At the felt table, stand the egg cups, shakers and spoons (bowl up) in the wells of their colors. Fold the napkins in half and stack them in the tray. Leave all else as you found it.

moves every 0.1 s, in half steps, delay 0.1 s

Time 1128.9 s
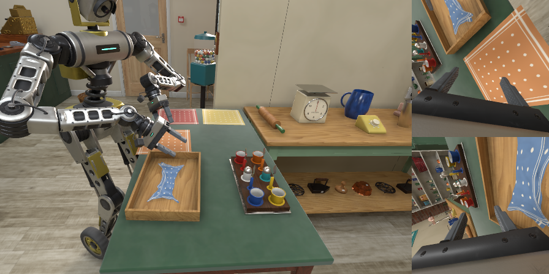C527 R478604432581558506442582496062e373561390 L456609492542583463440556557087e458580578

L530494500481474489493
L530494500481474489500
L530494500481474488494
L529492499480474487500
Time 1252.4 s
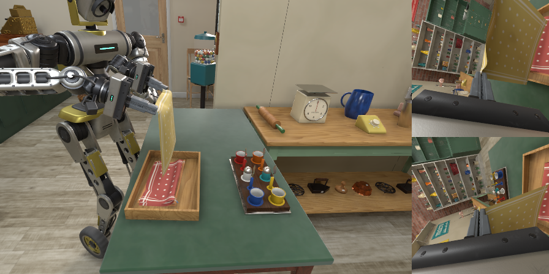C527 R464556401594535503465594499001e343536384 L462558459588532465466594499002e430592527

R473508467500498500500 L469512467499498502500e501486472
R472510468499496502500 L466514468499498502500e496486474
R472512470 L467518470e492488477
R473512471500498500500 L467518470502498501500e492488477
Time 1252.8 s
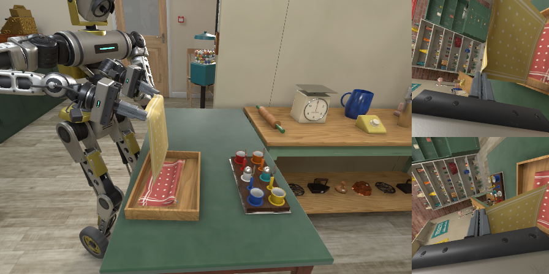C527 R458557393593536505464593498001e336532386 L455560452589532467465594498002e431589521

R478512475500498500500 L472518475502498501500e490490478
R481510479 L476512479499498502500e487494484
R485508485499498502500 L482510486e492494488
R488504488 L485508489e500492489
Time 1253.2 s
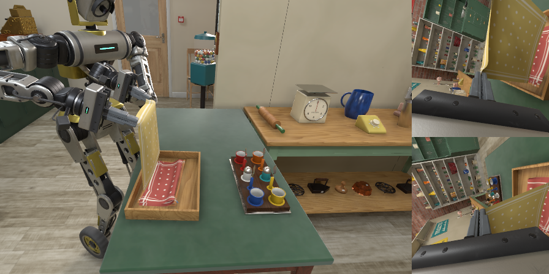C527 R454560388593536506464593498001e332530387 L449564447589533469464593497002e429587517

hold
hold
L500500500500500500500
hold
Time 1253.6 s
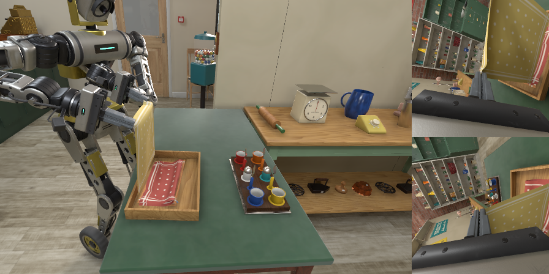C527 R453560387593536507464593497001e330529388 L448564446589533469464593497002e429586515

hold
hold
hold
hold
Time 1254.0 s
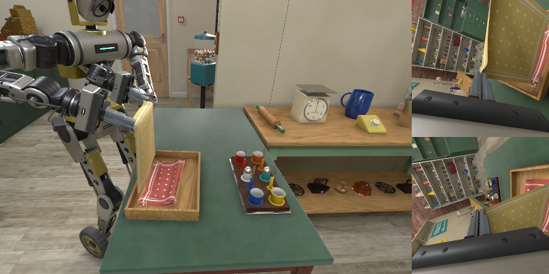C527 R453560387593536507464593497001e330529388 L448564446589533469464593497002e429586515

hold
hold
R497508501502500501500 L500506500
R497516503 L499512502499500502500
R495524502501502503500 L499518502500502504500
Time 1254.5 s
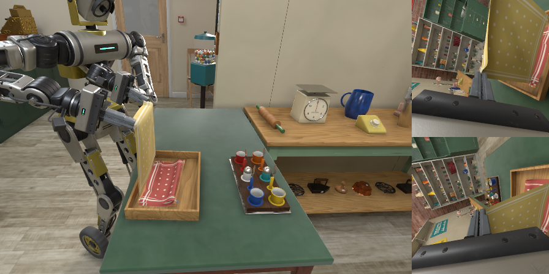C527 R452561388593537507463593498001e330529388 L448565446589533469464593497002e429586516

R494526504500502504500 L498522504500502504500
R496530505499502506500 L502526505500502504500e507506514
R498532504499502506500 L505526504499502506500e515504515
R506532502499502506500 L512526503499502506500
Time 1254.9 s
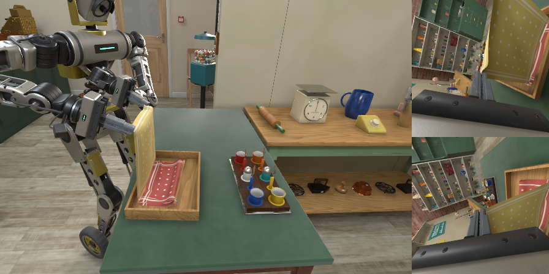C527 R451566388592539506461592498001e330530388 L447569447587536468461592498002e429588518

R511530500499502506500 L516526503499502506500
R517526501499502506500 L522524501499502506500
R519522502499502506500 L523522501499502506500
R522520501499504506500 L526520500499502506500
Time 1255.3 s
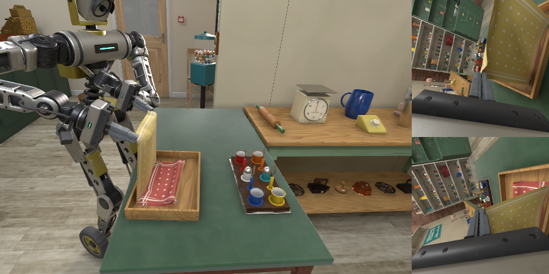C527 R454573389590544505456590499001e334532386 L451575447585540466457590498002e431590522

R522520499499504506500 L526520500499502506500
R522518499499502506500 L526518500499502506500
R522518499499500506500 L526518500499502506500
R522518501500502504500 L526518500499502506500
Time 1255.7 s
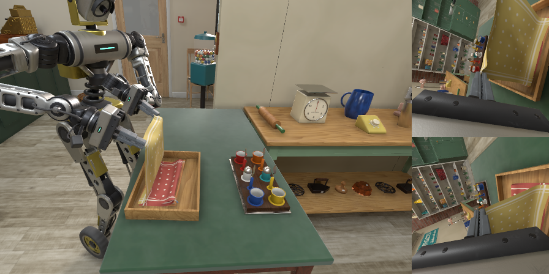C527 R458577389588548503452588499001e340535385 L456579447583544465452588498002e433591526

R522518501500502504500 L524518500502502505500
R522518499499502506500 L526518500500502504500
R522518499499502506500 L527516499499502506500
R522518501501502507500 L526518500499502506500
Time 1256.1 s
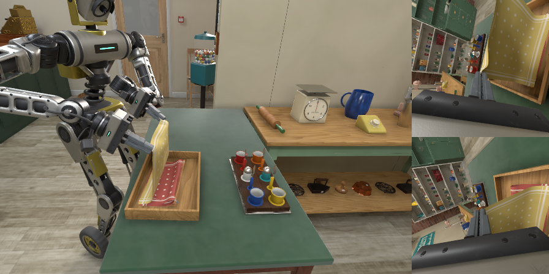C527 R463581389586552502448586500001e345539384 L462583447580547464449586499002e435591529

R522518499 L526518500499502506500
R522518499500502504500 L527518499499502506500
R522518499499502506500 L527518499500502504500
R524516500499502506500 L526516500500502504500
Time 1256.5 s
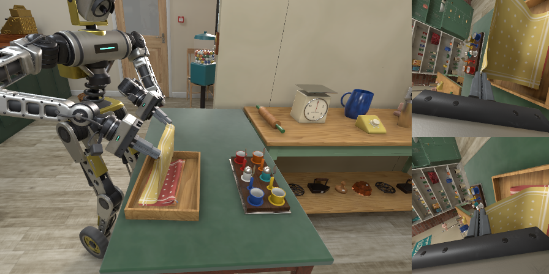C527 R468585389583555501445583501001e351541384 L468587447577551463445583500002e436592531

R524516500500502504500 L526516500499500506500
R525518498500502504500 L526516500499500506500
R526518500499500506500 L527516499500502504500
R526516500499500506500 L527516499500502504500
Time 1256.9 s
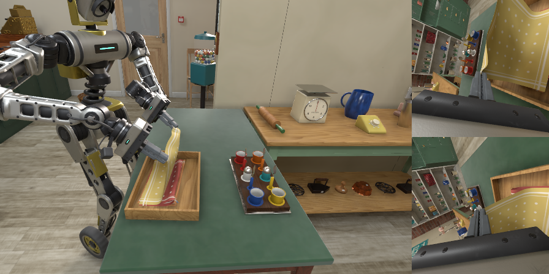C527 R473589388581559500441581502001e358544384 L473591447575554462441581500002e438592533

R524516500500502504500 L527518499499502506500
R522516499500502504500 L526516500499500506500
R524518500499500506500 L526516500502500505500
R526516500499500506500 L526518500502502505500
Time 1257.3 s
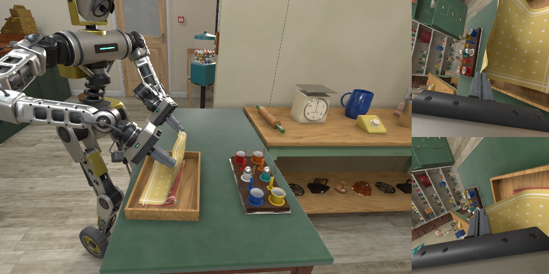C527 R479592388579562499438579502001e364546385 L479594447573557461438579500002e440591535

R524516500500502504500 L526518500499502506500
R520514500500502504500 L524514500
R518514499 L520510500500500504500
R513510499499500502500 L515510500
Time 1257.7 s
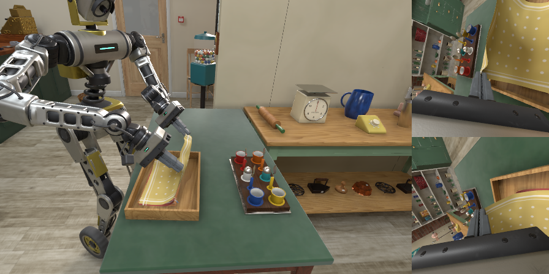C527 R484596388576565499435576502001e371548386 L485598447570560461436577501002e442591536

R509506500499500502500 L511508500499500502500
R504502500
hold
L500500500
